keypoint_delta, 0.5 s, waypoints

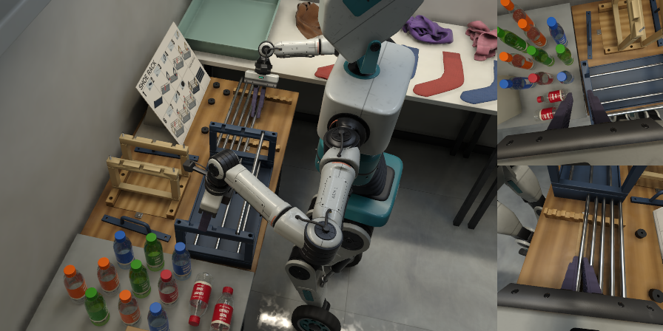R 91 1422 1535, -11 85 -51, -98 0 22, 12. L -69 1205 856, -19 98 4, 22 0 97, 37. Base. Camera 2174, 3 75 66, 100 -4 0

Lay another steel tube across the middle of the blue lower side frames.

R500322499489502505512502499 L500500500500500500500500500 B500500500
